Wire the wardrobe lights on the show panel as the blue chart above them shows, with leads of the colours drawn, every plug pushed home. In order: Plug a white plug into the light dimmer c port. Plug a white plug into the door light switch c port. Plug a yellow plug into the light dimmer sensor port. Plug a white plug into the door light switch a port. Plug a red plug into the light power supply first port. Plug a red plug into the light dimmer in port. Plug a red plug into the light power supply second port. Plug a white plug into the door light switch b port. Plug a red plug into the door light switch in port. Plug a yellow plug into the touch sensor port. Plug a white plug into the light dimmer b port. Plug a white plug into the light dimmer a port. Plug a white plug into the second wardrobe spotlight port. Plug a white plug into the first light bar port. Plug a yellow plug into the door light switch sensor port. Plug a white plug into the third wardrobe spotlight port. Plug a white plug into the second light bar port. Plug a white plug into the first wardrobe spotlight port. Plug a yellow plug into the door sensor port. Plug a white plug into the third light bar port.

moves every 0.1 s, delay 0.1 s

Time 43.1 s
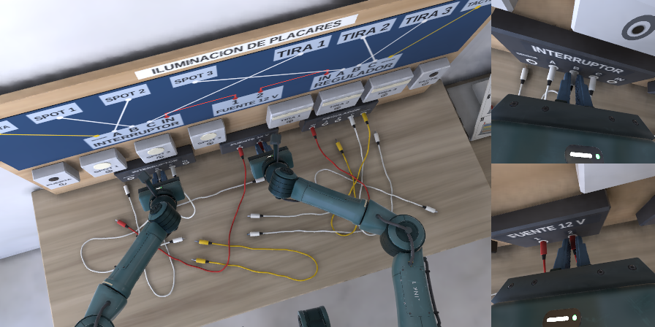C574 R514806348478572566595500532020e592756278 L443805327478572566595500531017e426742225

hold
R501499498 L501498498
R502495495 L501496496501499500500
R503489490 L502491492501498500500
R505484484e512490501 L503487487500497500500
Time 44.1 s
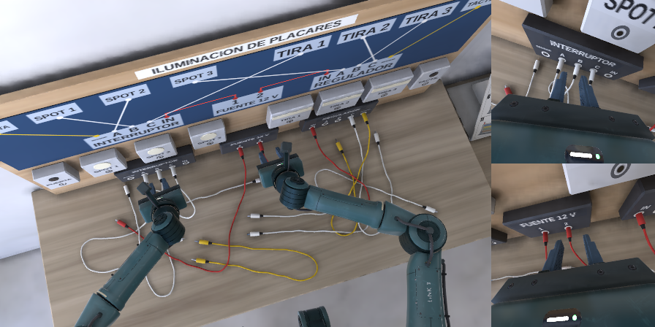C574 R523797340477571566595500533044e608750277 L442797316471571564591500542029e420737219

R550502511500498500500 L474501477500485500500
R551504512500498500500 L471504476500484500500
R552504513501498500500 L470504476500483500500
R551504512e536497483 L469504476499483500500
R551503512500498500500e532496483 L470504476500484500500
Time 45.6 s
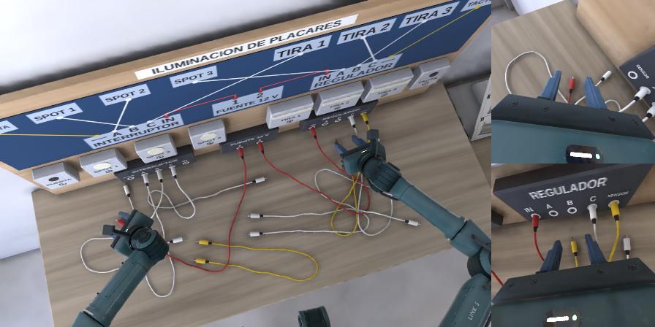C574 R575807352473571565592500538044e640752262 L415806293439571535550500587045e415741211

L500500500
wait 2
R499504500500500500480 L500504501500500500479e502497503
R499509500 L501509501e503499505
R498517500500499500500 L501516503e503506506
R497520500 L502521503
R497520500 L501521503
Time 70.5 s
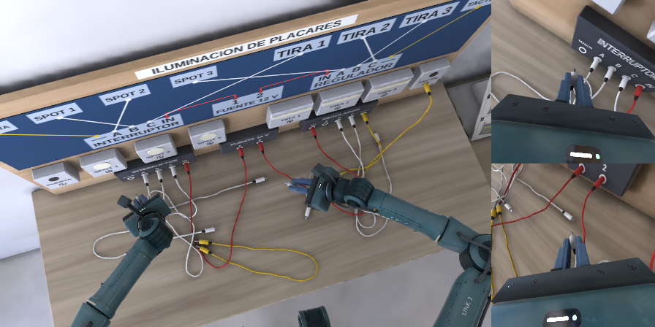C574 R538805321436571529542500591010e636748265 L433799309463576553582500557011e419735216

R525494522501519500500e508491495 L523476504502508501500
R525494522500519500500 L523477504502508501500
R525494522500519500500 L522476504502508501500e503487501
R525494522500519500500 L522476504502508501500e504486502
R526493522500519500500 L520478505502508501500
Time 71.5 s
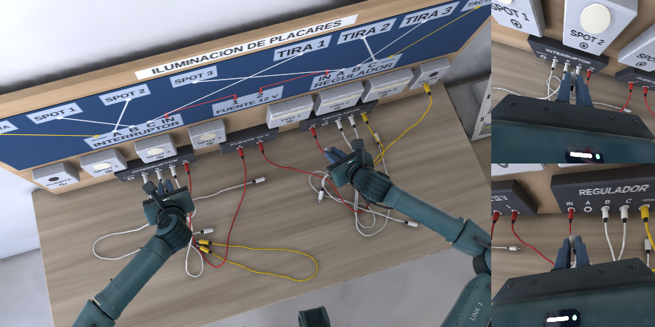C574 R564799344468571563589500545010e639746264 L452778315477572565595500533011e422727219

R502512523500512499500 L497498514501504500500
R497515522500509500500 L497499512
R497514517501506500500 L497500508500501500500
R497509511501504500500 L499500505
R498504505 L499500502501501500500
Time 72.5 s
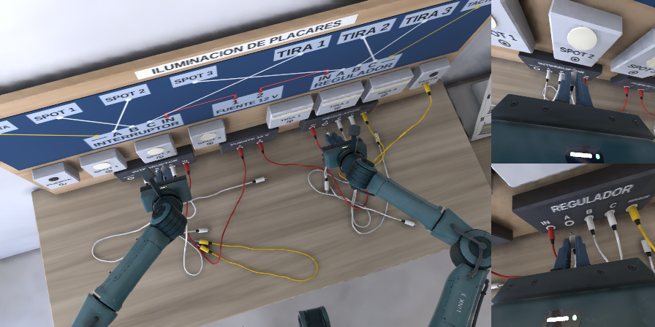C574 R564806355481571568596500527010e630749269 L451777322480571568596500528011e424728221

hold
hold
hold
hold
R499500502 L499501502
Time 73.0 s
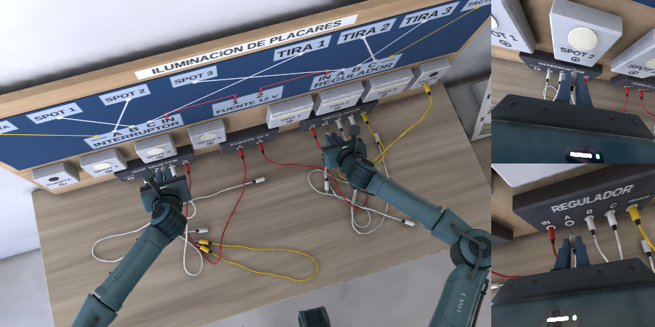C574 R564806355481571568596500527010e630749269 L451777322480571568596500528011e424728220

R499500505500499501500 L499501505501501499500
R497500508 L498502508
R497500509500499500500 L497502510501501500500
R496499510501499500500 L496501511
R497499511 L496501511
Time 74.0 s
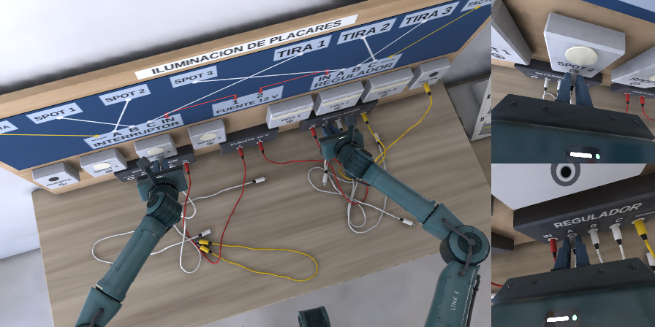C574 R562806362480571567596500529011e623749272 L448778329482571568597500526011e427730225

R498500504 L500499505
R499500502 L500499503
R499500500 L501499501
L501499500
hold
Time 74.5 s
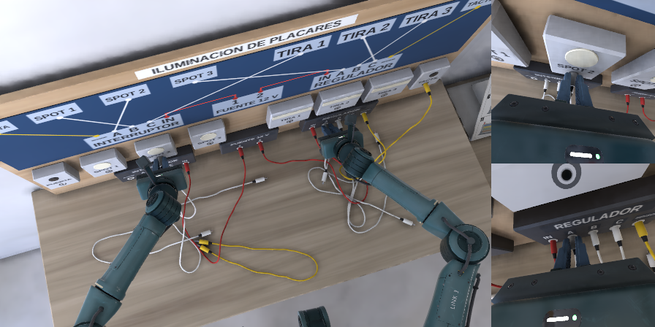C574 R562806362480570568596500529010e624749272 L448778329482570569597500526011e427729224

hold
hold
R500500501500500500514 L501499501500500500515
L501499501500500500513
L500500500
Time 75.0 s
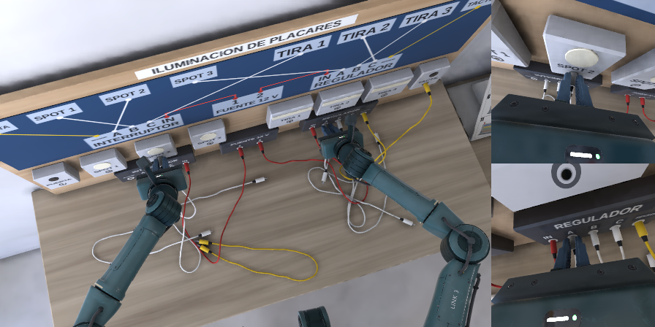C574 R562806362480570568596500529016e624749272 L449778329482570569597500526019e427729224

hold
R500500499
R501497496 L500500498
R502494493500501500500 L501499496
R504487488500503500500 L501496494
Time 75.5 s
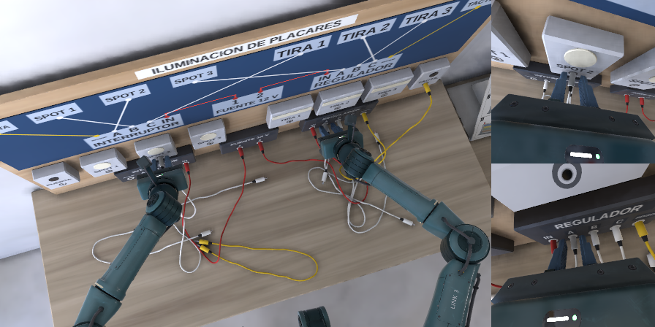C574 R562805361480570568596500529024e625749272 L449778329482570569597500526024e426729224

R504482482500505500519 L502494491
R500481479500507500500 L503492487
R493484478500509500500 L505490485
R483491479500513500500 L503490483
R472496479500516500500 L502492481500500500520
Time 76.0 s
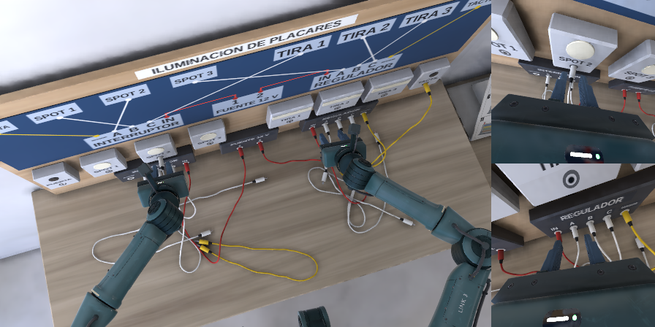C574 R561797351488570570599500517043e627746271 L450774323482570569597500526024e423727219

R465501479499517500500 L498494480
R463502479499518500500e456501516 L495496478
R463503479500519500500e452501514 L490499476
R463503479500519500500e447501512 L486502475
R463504479500518500500 L483505475499499500500e485502474
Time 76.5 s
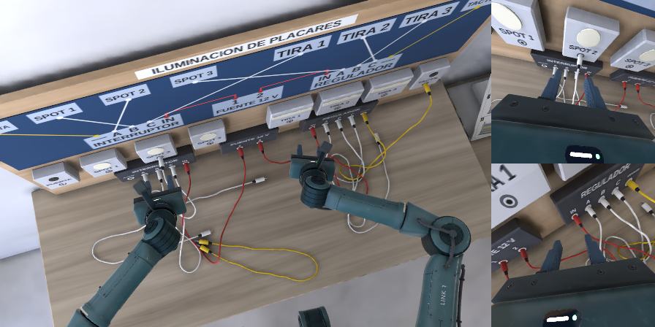C574 R543797341511570570599500485043e605747278 L448772311482570569597500526044e416726209

R463502480500518500500 L482505474e486500473
R462502479500519500500 L481504473e486503472
R463503478499519500500 L481506473e487507472
R464505479499518500500 L482506474
R468507482500517500500 L483505476499500500500
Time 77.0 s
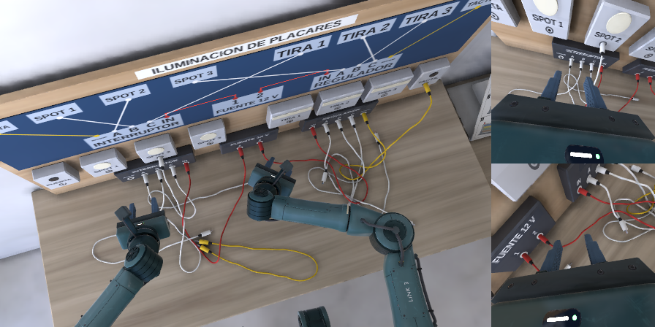C574 R524799330534571562588500453043e575750277 L438774298481570569596500527044e409729195

R476512485500515500500 L485504479
R484517490500513501500 L488504483
R493516496500509501500 L492502489
R498513498500505500500 L495501493
R500508500 L498501496
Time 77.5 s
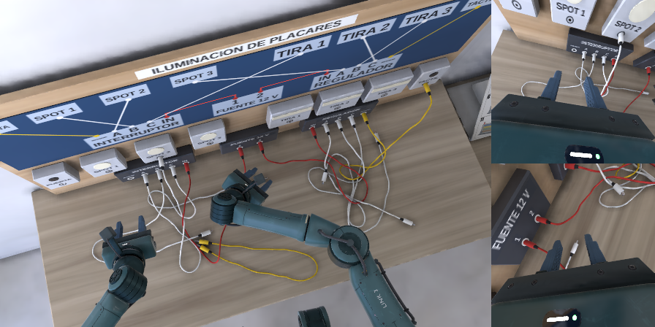C574 R515805325547571553575500434043e559754271 L432776289481571568596500527044e406732185

hold
L500500500
hold
L500500500500499500500
hold
L500500500
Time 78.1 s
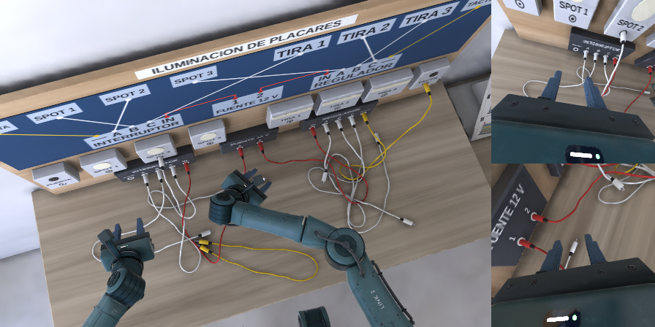C574 R515807325547571553575500433043e559755271 L432776288481571568596500528044e406732185

hold
R500500500500500500490
R499503501
R499508502
R498516504
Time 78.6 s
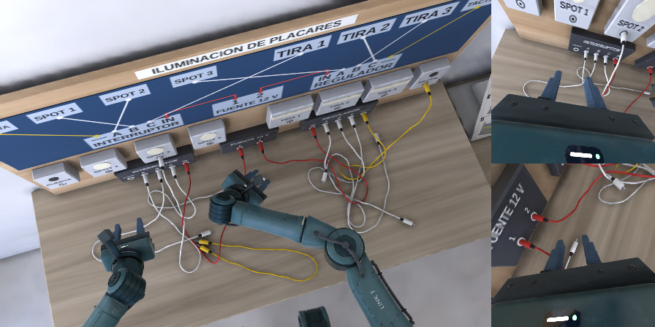C574 R514808325547571553575500433033e558756271 L431776288480571568596500528044e406732185

R498520505500499500500
R498521505
R498518503
R499512502
R499508500
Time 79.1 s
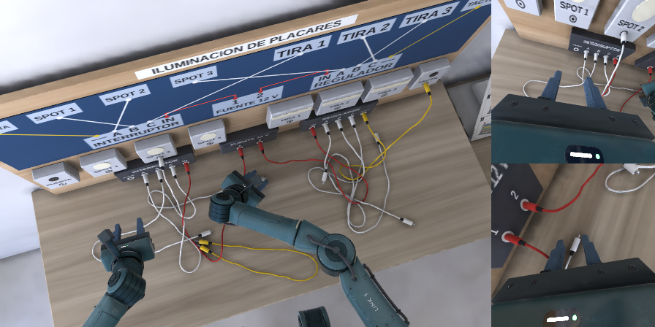C574 R513817327547571553575500434033e554760268 L431776288480571568596500528044e406732185

hold
hold
R500500500500500500466
hold
hold
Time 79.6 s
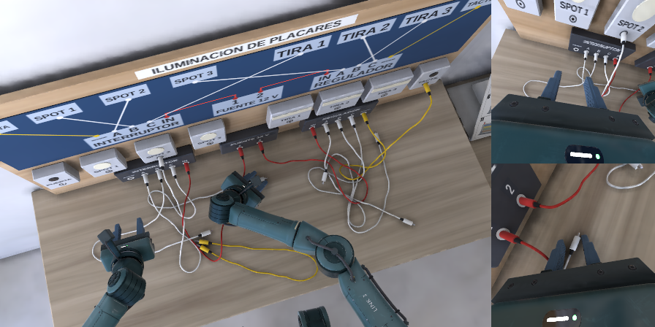C574 R514818327547571553575500434023e554761267 L431776288480571568596500528044e406732185

hold
hold
hold
R500499500
R501497498500498500500
R502493495500497500500
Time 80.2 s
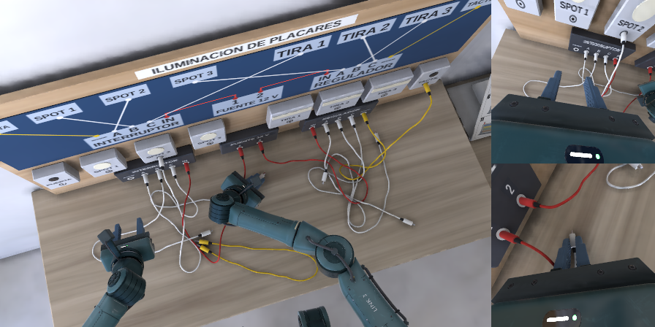C574 R513818327547571553575500434011e555760268 L431776288480571568596500528044e406732185

R504486490500494500500
R505479487500491500500
R509475490500488500500e532477518
R513474496500486500500e537476516
R517473505500484500500e540478514
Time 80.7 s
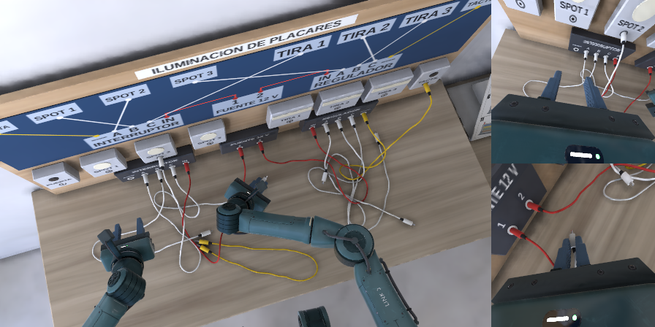C574 R516809322537571560585501447011e570752276 L431776288481571568596500528044e406732185

R519472512500482500500
R520472515500481499500
R519472515500481499500
R519472515500481500500
R520472515500481500500
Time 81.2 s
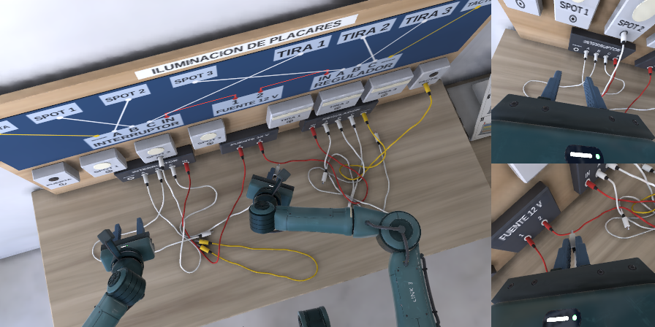C574 R526795328516571569597500478011e593742279 L431776288481571568596500528044e406732185

R520472515500481500500
R519473515500481500500
R517475517500482500500
R514478519500483500500
R506485523500486500500
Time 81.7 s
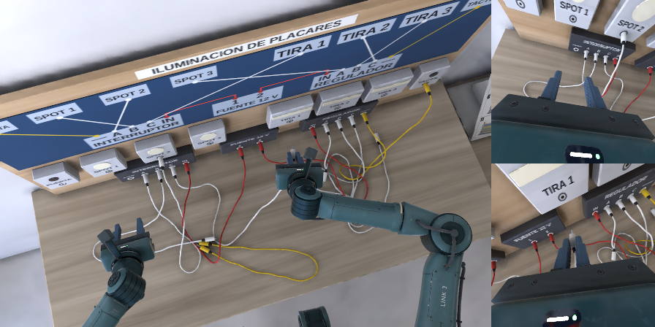C574 R536781336492571570599500511011e613736276 L431776288481571568596500528044e406732185

R499492525500488500500
R496498521500492500500
R496500515500495500500
R497500507
R499500502
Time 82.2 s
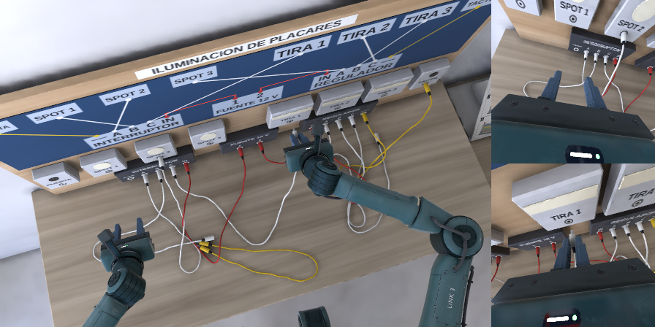C574 R536778346481571568596500527011e614737276 L431776288480571568596500528044e406732185

R500500500
hold
hold
R499501502500499500500
R498502505499497500500
R497503508498497499500
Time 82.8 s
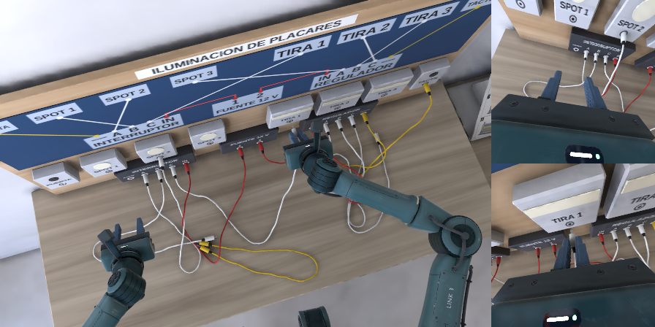C574 R535778347480571567596500529011e613737276 L431776288480571568596500528044e406732185

R496502510499497499500
R496501512
R496500512
R496500511
R496500512
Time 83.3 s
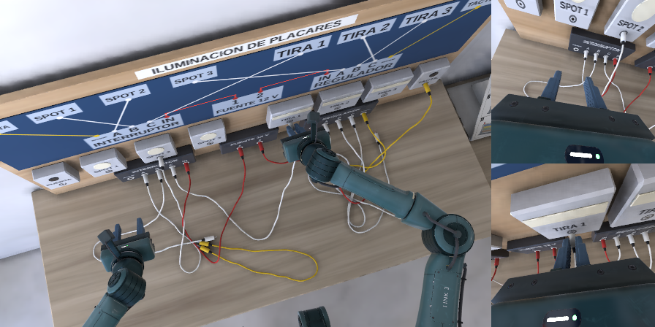C574 R534779352479573565595500531011e609738277 L432776288480570568596500528044e406732185

hold
R498499505501500501500
R499499502
R500499500
R500499499
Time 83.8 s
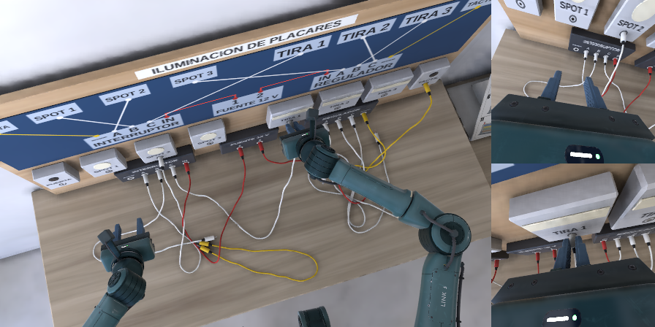C574 R533779353479573565595500531011e609738277 L431776288480571568596500528044e406732185

hold
hold
R499499500500500500514
R499499500500500500513
R500499499
hold
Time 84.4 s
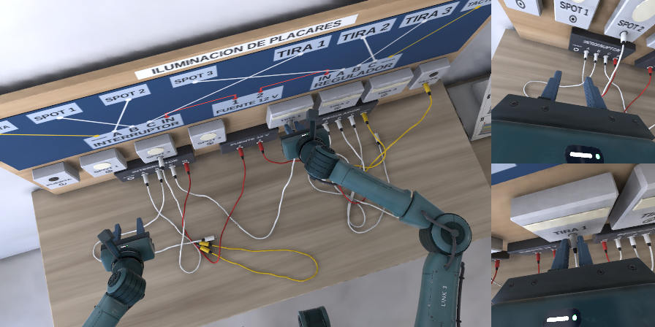C574 R533779353478572566595500531024e609738277 L431776288480571568596500528044e406732185

hold
R501497496500499500500 L501501500
R503494491500498500500 L502501499500499499500
R505489482499496500500 L504502499500498499500
R507486476499495499520 L506502498500497500500
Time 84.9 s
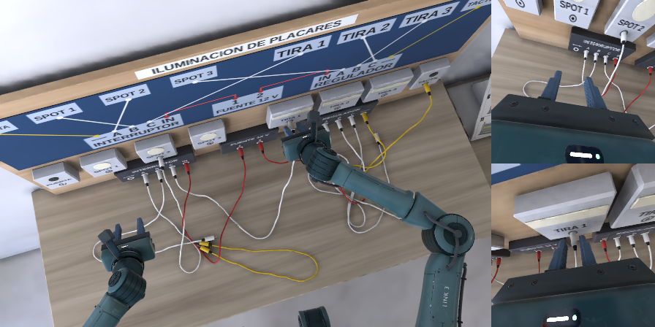C574 R534777350477572565594500533024e613737276 L432776288480571568596499528044e406732186

R508487476498492499500 L507504498500496500500
R508492480497489499500 L509505497500496500500
R507499487497486498500 L511506497500495500500
R506505493496483498500 L512506497500494500500
R506509496496481497500 L514507496500493500500
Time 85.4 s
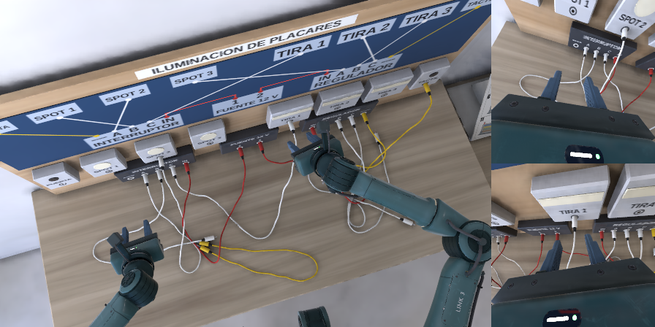C574 R537773340467575557587500550044e622736273 L436779286475571566593499536044e407731190

R507509497496481497500 L515508495500492500500
R506509496496481497500 L515508495500492500500
R507510496496481497500 L515508496500492500500e507495519
R506510496497480496500 L515508496499493500500
R506509496497480496500 L515508495499493500500
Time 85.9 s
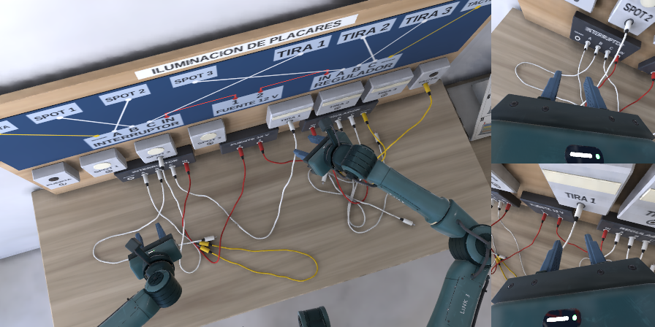C574 R541778338455581538565500576044e625739272 L444783284466571562588499548044e410730199

R506509496498480496500 L515509495500492500500
R506509496498481496500 L515509495500492500500
R506509496498481496500 L515508495500492500500
R506509496498481496500 L515508496500493500500
R507509496499481495500 L515509496500493500500
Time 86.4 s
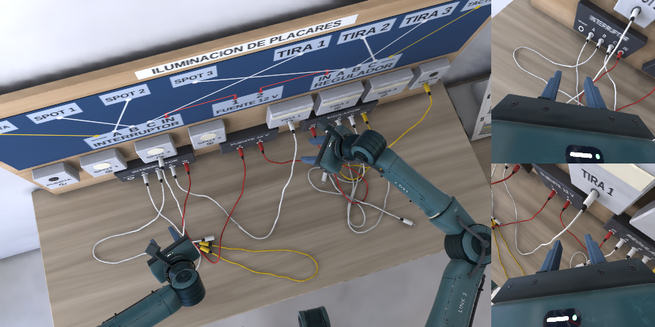C574 R544782336451585518535500594044e623742273 L452787281458571557580499560044e415731210

R507510496499481495500 L515508496500492500500
R507509496499481495500 L515508495500492500500
R507509496500481495500 L515508495499493500500
R507509496500481495500 L515508495499493500500
R507509496500481496500 L515508495500492500500
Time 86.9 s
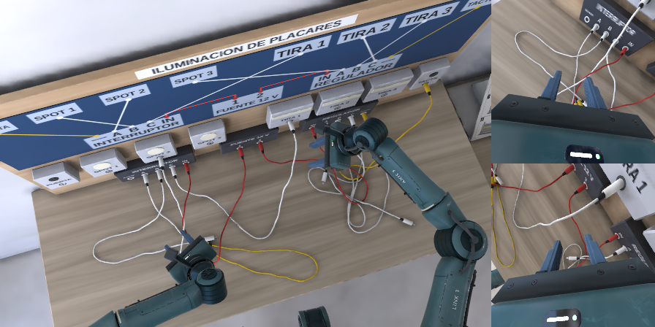C574 R548787334455589501501500600044e618743275 L460791279451571550571500570044e422733220

R507509496501481496500 L516508495500492500500e516503519
R508509496501481495500 L515508495500492500500e518504519
R508509496501481495500 L515508495500493500500e517504517
R507510496501481495500 L515509495500493500500e519500517
R507510496502481495500 L514510496500493500500e520495516
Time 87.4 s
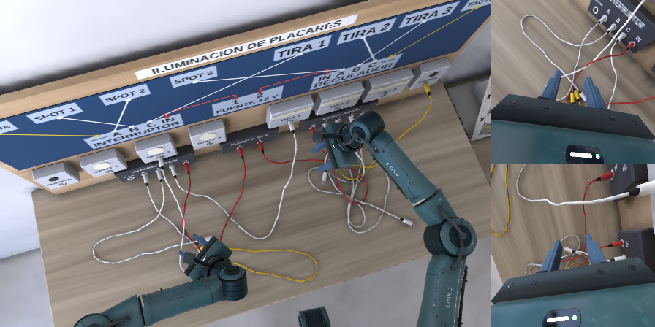C574 R552792332465593487467500594044e612744277 L468795276444571543561500579044e431735230

R508509496502481496500 L512509497500493500500e521492515
R508508496503481496500 L510510497500493500500e516495512
R508509496503481496500 L508510497500494500500e514499510
R508509496503481496500 L506511497499495500500e511504508
R508509496503481496500 L505511498499495500500
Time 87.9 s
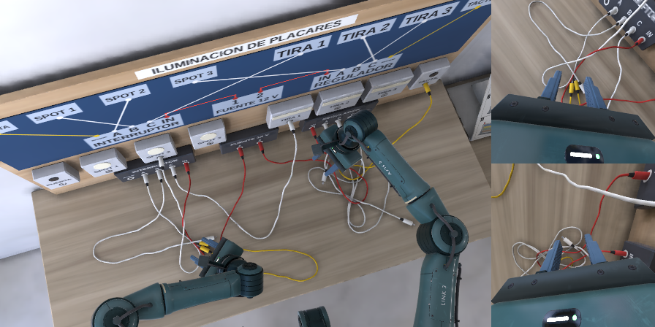C574 R556796330477596482437500577044e610745277 L473801274439571536551500586044e440733236

R507510497503481497500 L503510499500496500500
R507512497503482497500 L502509500500497500500
R506517498503484497500 L501508500500497500500
R504520498503486498500 L500506500
R502519499502491499500 L500504500500499500500
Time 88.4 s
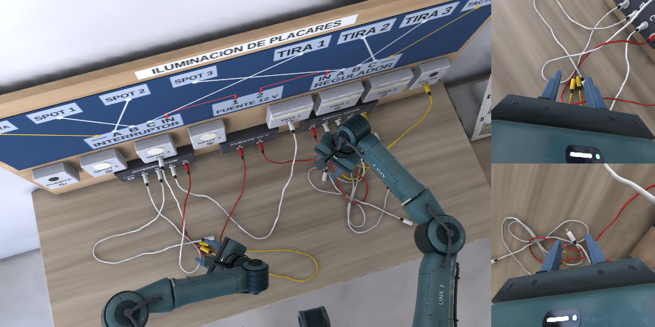C574 R559803328489598481415500553044e609747277 L474805274437571531545500589044e443737238

R501514500502495499500 L500503500
R500507500
R500502500500499500500
hold
hold
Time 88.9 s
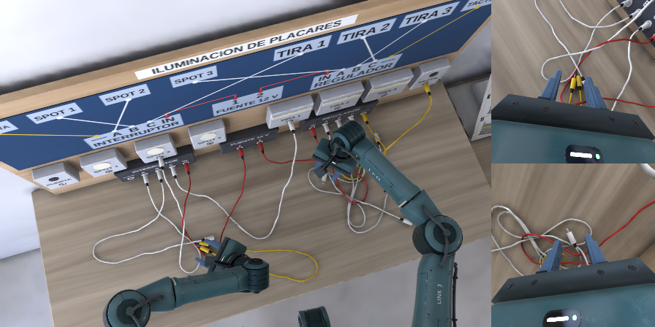C574 R560808328491598482412500547044e609748277 L474806274437571531544500590044e443737238

hold
R500501500500499500478 L503501499501500500472
L506501499
R500502499500497500500 L510502499500501500500
R500503498500496500500 L512503500500501500500
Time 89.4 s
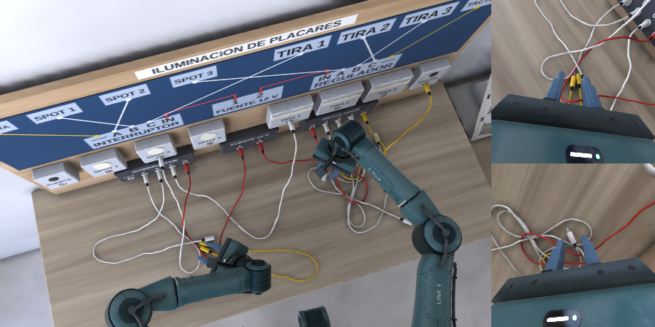C574 R560809328491598482411500545022e609749277 L476807274437571532545500589024e444738239

R501505497500495500500 L509507500
R501505497500494500500 L504511500
R501506498500494500500 L501516500
R500506498500494500500 L501518500
R500507498500495500500 L500517501
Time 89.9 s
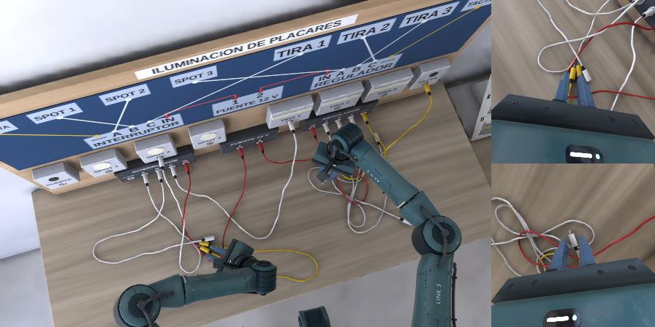C574 R560811327493598481407500536022e609750277 L479813274437571532545500589016e447742240

R500507499501496500500 L499515500
R500507499 L496510502
R500506500 L494506503
R500505500e498499501 L492503504
R500504500 L492501504
